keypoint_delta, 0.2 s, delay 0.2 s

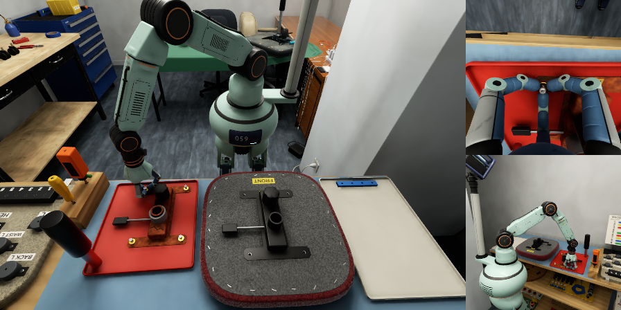R -319 668 518, -1 100 -1, 90 1 -43, 13, tips 0 -15 132, 12 7 132, -13 7 132. Base. Camera 679, 1 68 73, 100 -1 0

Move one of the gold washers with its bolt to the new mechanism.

R500490500512500495489500506t500505497i494496496m507497496 B500500500
